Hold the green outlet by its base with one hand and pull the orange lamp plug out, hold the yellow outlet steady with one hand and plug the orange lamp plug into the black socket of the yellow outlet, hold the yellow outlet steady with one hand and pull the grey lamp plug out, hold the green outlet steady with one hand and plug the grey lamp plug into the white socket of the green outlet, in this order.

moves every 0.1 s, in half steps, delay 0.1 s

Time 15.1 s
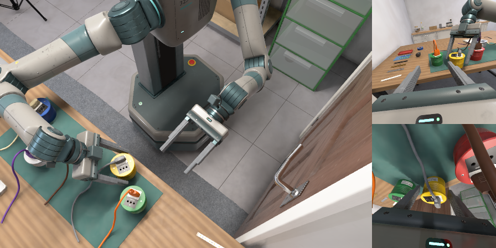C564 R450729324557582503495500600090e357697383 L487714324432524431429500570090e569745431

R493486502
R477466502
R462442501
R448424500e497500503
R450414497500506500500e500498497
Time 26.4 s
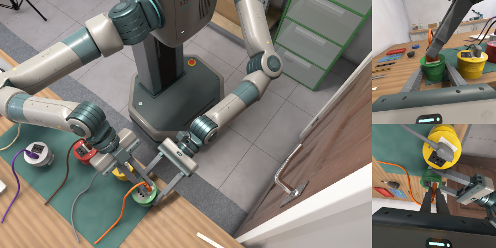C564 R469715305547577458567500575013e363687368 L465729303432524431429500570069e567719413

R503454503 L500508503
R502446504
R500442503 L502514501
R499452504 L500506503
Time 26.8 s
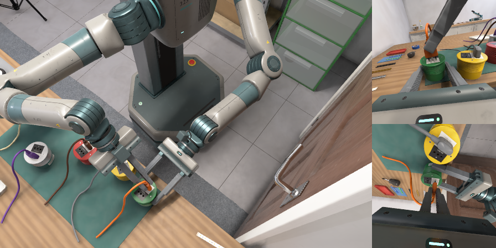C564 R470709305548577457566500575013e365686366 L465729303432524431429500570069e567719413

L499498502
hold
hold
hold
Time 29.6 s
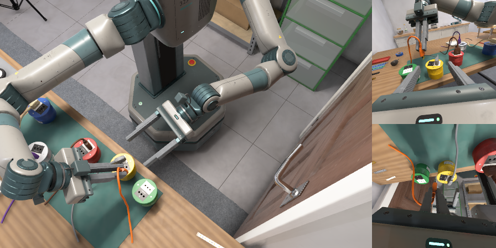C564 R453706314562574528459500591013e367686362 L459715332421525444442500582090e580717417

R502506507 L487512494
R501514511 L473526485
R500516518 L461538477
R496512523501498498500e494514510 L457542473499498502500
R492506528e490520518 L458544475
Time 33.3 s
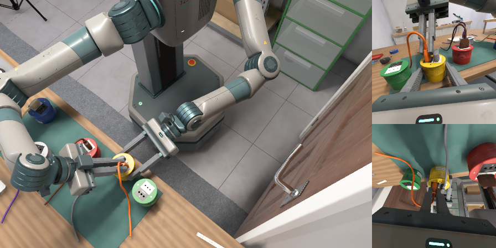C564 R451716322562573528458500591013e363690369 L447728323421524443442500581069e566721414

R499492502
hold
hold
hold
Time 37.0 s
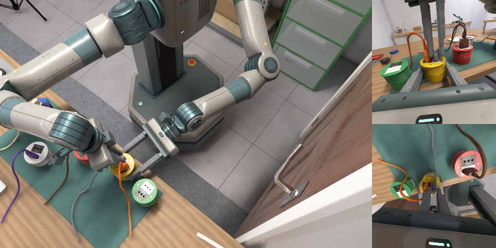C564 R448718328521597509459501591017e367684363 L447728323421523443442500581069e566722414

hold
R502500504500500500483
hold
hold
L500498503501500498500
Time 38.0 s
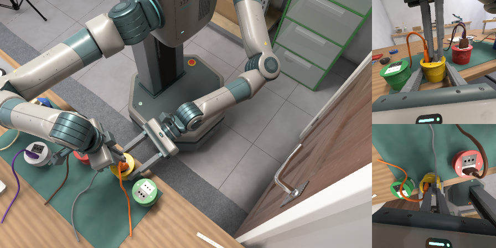C564 R448718328521597509459501591013e367684363 L447728323421523444442500581069e566722414

R503454503 L502510501
R502448501 L502512501e498492496
R502444501 L502510501e497488495
R499460502
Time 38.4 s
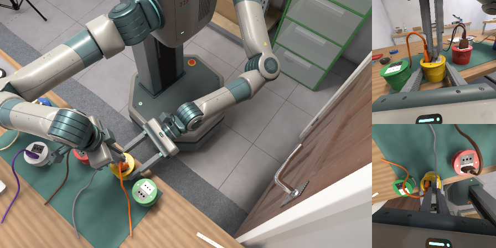C564 R448713328521597509459501591013e368683360 L447728323421523444442500581069e566722414

hold
hold
R499496504
hold
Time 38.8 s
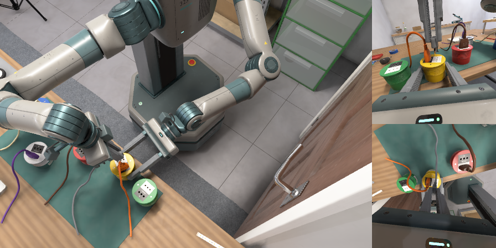C564 R448708328521597509459501591013e369682359 L447728323421524444442500581069e566721414

hold
R500454503498486496500 L500500500501500498521
R503418503498472493500 L502500501
R503410503497470492500 L505494504
R502432504497476495500 L508486509
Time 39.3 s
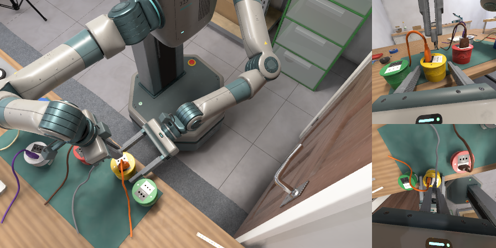C564 R448703328522597509454502589013e370681358 L447729323421524444442500581090e566721414

R500454506497482497500 L512482513
R500464503498484499500 L514482515
R502468504498484499500 L514482515
R500468503500486497500e504482495 L514484512e509500502
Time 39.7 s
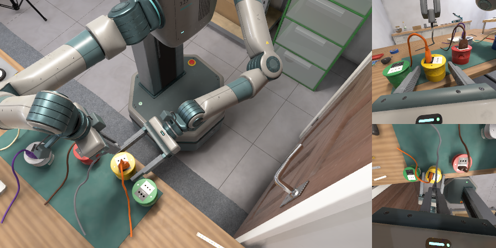C564 R448693328523597511443505582013e373678354 L448727324421525444442500581090e568721414

R500468503497484497500e500478500 L515480513e516496503
R500470503497478495500e500474500 L526470522e529492506
R502472504495472493500e500476500 L539456531e543490511
R503474503494468495500e501478498 L549450532e551486512
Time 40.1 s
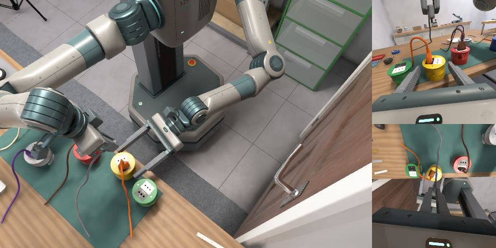C564 R448689328524596512436506576013e374675354 L451724326421525444442500581090e571721415

R503482503495466496500e504478498 L552454519499496502500e546486511
R504488501496466499500e505480497 L553464503500494500500e539486510
R503492500497468500500e505480497 L552470492500492500500e530486508
R503494500497474500500e508478497 L547480482500492500500
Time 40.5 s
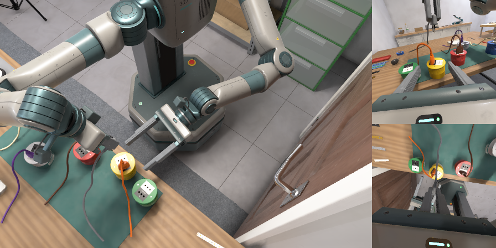C564 R449686328524596515423510563013e374671353 L459717330422524442440500580090e579719417

R503496500499480502500e504484498 L539488476498492499500
R504496498499484502500e508482497 L536494470498490499500
R504498498499484502500e508486494 L533496468500490500500
R504498498500484503500e511482494 L533496468500490500500
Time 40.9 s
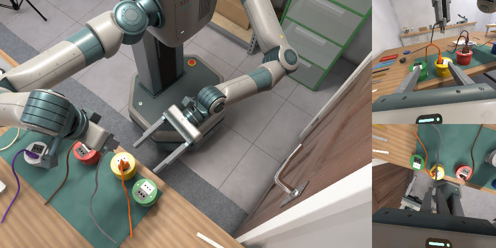C564 R449685327521596517415510552013e375668353 L466715326425525439437500577090e582718418

R506498500500484503500e507482495 L532496466500490500500
R507496498500484503500e510472495 L529496469498492499500
R510496495500482503500 L523498473500492500500
R511496494499480504500 L519498474500492500500
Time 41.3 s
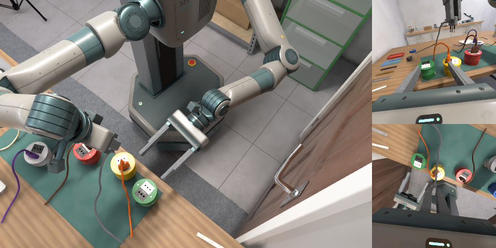C564 R450685327518597519411508544013e376665352 L472715320428525435433500574090e583717418

R511498494499480504500 L518498476500492500500
R511498494497480503500e508438509 L518498476
R515498489499474502500e516420512 L515500479500494500500
R520496483499466504500e531390513
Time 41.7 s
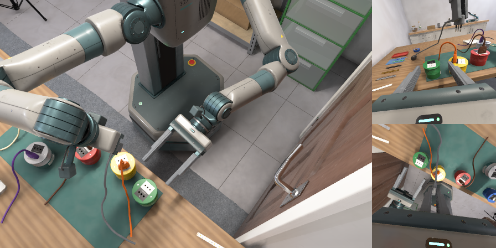C564 R451685325513597520406506534013e377655353 L475715316431525432430500571090e582717418

R525496477500458506500e550372509
R529496475501452508500e563390494
R531498474500450506500e569418481
R532500472500450506500e569444472
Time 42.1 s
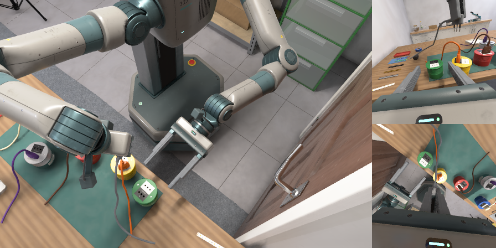C564 R455685322505597523401502513013e384636355 L476715314432525431429500570090e581717418

R530500471500450503500
R532498469500448500500 L500496503
R533498471500448500500
R533498471500448500500
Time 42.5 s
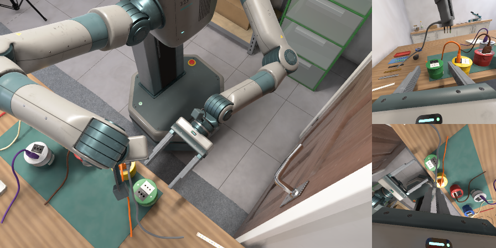C564 R460685317496597524401500484013e395628351 L476715314432525431429500570090e581717418

R533498471500450500500
R533500471498450499500
R535506469500450497500
R535516469500448497500
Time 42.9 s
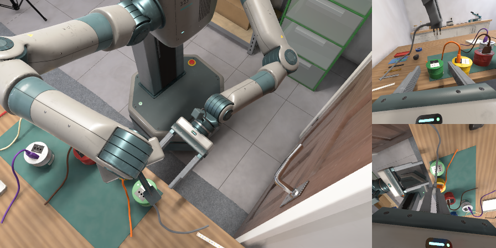C564 R466685311489597522410500456013e404624346 L476715314432525431429500570090e581717418

R532538469500450500500
R528562474500454500500
R523590480500466500500
R516612487498478499500
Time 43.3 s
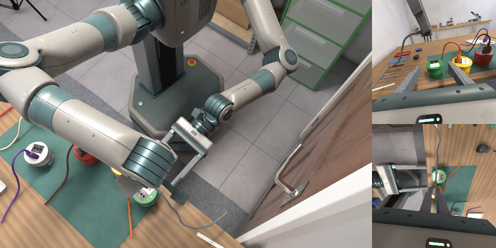C564 R470689307484597519424500435013e412624342 L476715314432525431429500570090e581717418

R508600494498488499500
R503564500
hold
hold
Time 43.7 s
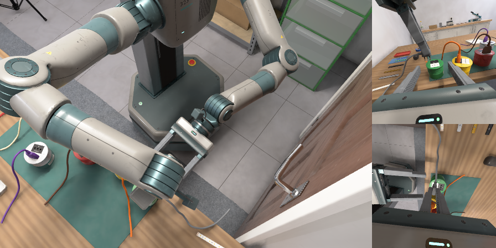C564 R473706304481597517433500425013e414630338 L476715313432525431429500570090e581717418

hold
hold
R499504504 L487514491
R498512506 L474528481498500499500
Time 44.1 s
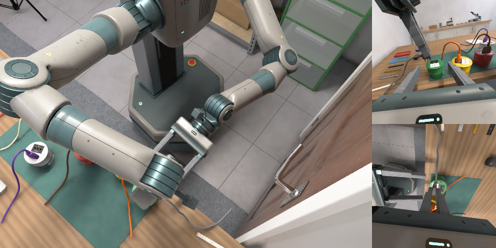C564 R473708304481597517434500425013e414630338 L476715314432525431429500570090e581717418

R492514509 L464540472
R485512511 L461544466
R481506513 L463542466
R478502516 L465540470
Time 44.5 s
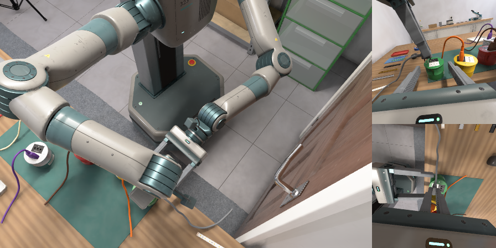C564 R471710305482597517434500425013e412631338 L471721308432525431429501570090e576719416

R480500514 L471536472e462488483
R484498513 L474530478e466488484
R489498509 L485520484e476488488
L491510495500500500500e485494493
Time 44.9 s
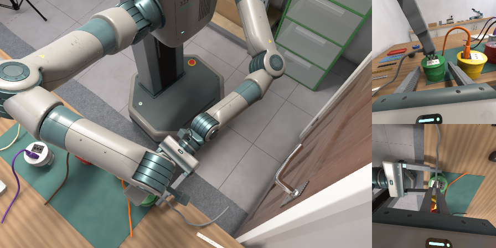C564 R468711307482597517434500425013e408633339 L466728303432525431429501570090e569718413

L498502499e494496498
Le496498499
Re502508494
hold
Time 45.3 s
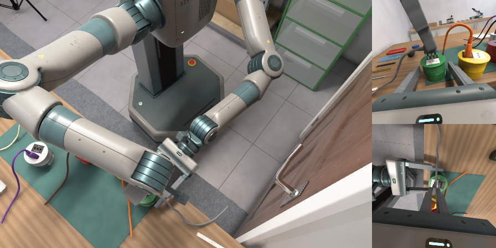C564 R468711307481597517434500425013e408634339 L465729303432525431429501570090e568718413

hold
hold
hold
L499496504500500500460
L499496504500500500460
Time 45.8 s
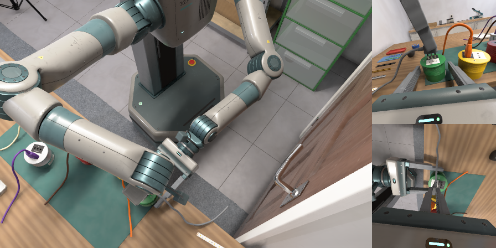C564 R468711307481597517434500425013e407634338 L465729303432525431429501570090e567718413

L499496504500500500460
L500496503500500500490
L500496503500500500490
L500496503499500502490
hold
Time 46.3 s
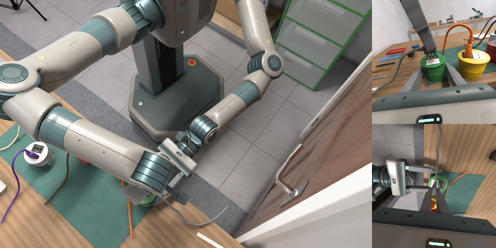C564 R468711307481597517434500425013e407634338 L465729303432525431429500570069e567718413

hold
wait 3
R500502503
R500506503499500502500
R499514504
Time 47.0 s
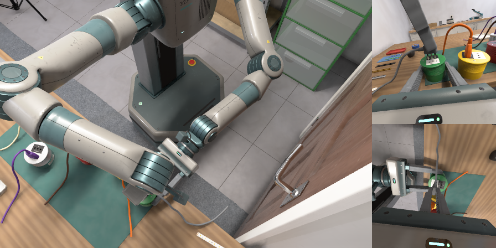C564 R468711307481597517434500425013e407634338 L465728303432525431429500570069e567718413

R500518503
R500526503
R500530503
R500534503
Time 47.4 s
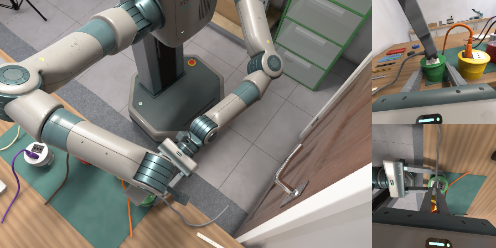C564 R468714307481597516434499425013e408635338 L465729303432525431429500570069e567718413

R500538503 L500498503500500500500
R500536503
R497536503
hold
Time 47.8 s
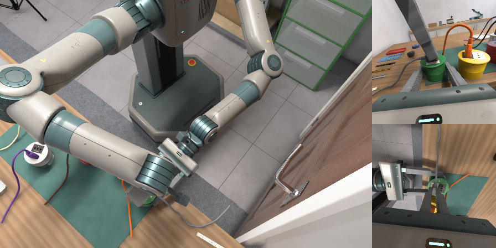C564 R468717307480597516434499425013e408636337 L465729303432524431429500570069e567718413

R497524503
R497510503
R497496503
R499494504
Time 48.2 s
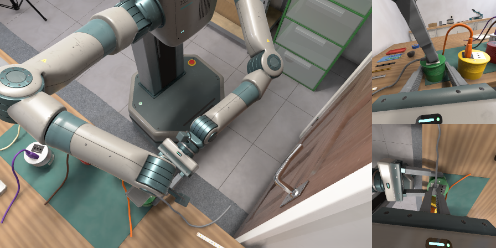C564 R468718307480597516434499425013e408637337 L465729303432525431429500570069e567718413

hold
hold
hold
R500494503500500500540 L500498503500500500521
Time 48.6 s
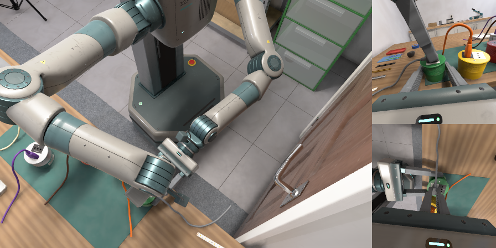C564 R468718307481597516434499425013e408637337 L465729303432525431429501570069e567718413

R500494503500500500540
R500494503500500500540 L500498503
R500496503500500500540
R500498503500500500537
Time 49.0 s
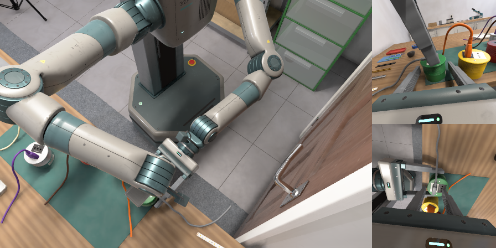C564 R468717307481597516434499425054e408637337 L465729303432525431429501570090e568718413

hold
hold
hold
R500486500498502499500 L506494511
R501466498 L520490525
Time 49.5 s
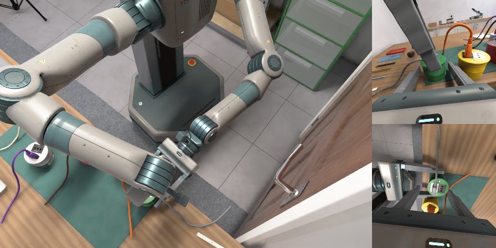C564 R468717307481597516434499425090e408637337 L465728303432525431429500570090e567718413

R493448499493508496500 L539482541
R478438505487514494500 L554476557
R455436509479524490500 L565468569
R436442513474530488500 L571460577e588510542
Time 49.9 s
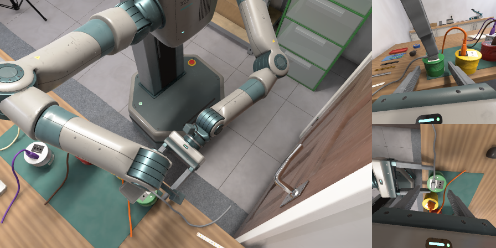C564 R466710307484598513430498429090e405636339 L471726309432525431429500570090e573721416

R429454521471534485500 L577454582
R434470530469534487500 L580450582
R450484534474530488500 L569454573
R469496526482522493500 L549468550
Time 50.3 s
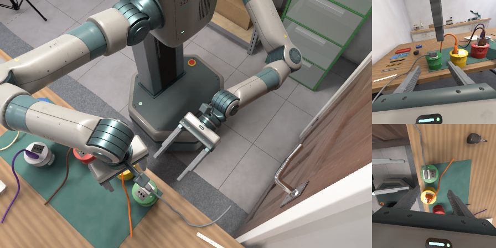C564 R455703310494600498418494444090e386649347 L484719322432525431428501570090e588723424

R484502518490514497500 L525482529
R493504515494508500500 L513490516
R495504515496506499500 L506492511
R495504515496504499500 L508492509
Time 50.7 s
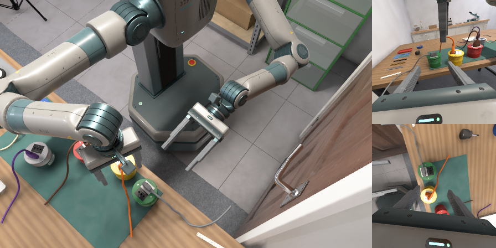C564 R452703312497600492413493451090e381665347 L489716327432525431429500570090e595723428

R497504513496504499500 L508494509
R498504511496504499500 L508494509
R500504513496504499500 L506494511
R500504513497506497500 L506492511
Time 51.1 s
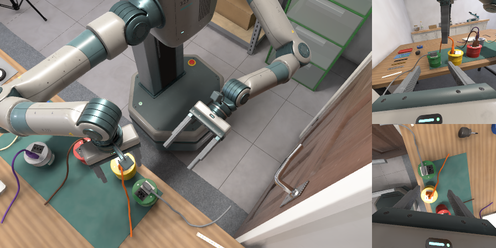C564 R452704314498599489412493453090e381670347 L490715328432525431429500570090e596722429

R497504513497506497500 L505492510
R498504511e500526500 L506494508e503496500
R498504511496504499500e496516505 L508494509e510492503
R500506513496504499500e492506506 L508494509e509492502
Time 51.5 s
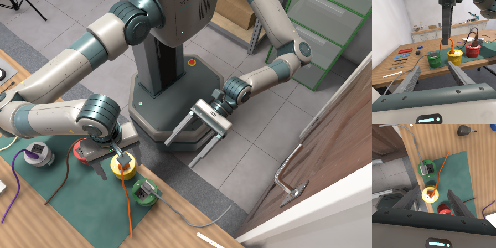C564 R452705316499599488410493456090e381676346 L491715329432525431429500570090e597722430

R498504514496504499500e491506508 L506492511e510492503
R495504515494506498500e488508511 L506494511e504496501
R491514529488514495500e482532518 L503494508e506496502
R487528549479524490500e473558532 L503496505
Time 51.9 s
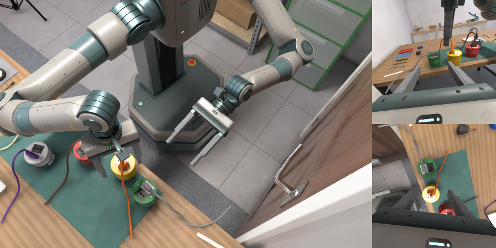C564 R451706318499599485409493459090e380678348 L492714330432525431429500570090e599721430

R483536562475528486500e469572542
R485534564475528486500e468564544
R489524546482520490500e477544533
Re487522518
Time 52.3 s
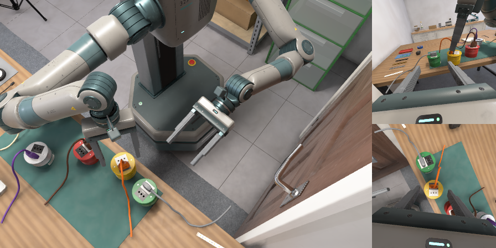C564 R449712326503596472404495474090e375688353 L492714330432525431429501570090e599721431

hold
hold
hold
hold
R500510500506500502500
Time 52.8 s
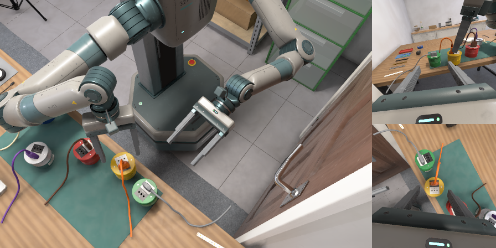C564 R448713328503595469403496477090e373690356 L492714330432525431429500570090e599721431

R501524493512500505500
R501536490516500506500
R500542487515500505500
R501544490
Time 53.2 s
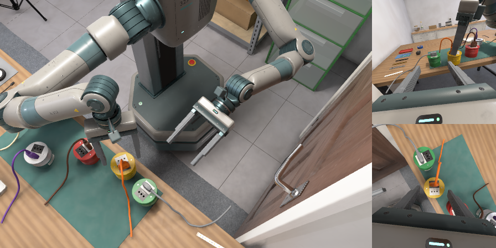C564 R449717327501597476403495476090e373690355 L492714330432525431429500570090e599721431

R499544492
R500540494
R500534494
R500522497
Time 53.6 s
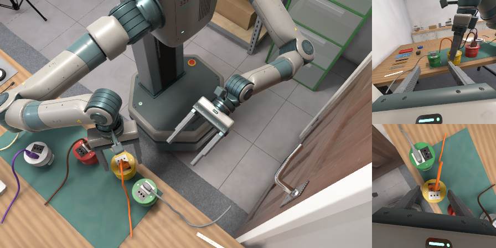C564 R449725325500598479403495476090e373692356 L492714330432525431429500570090e599721431

hold
R502502501
hold
hold
hold
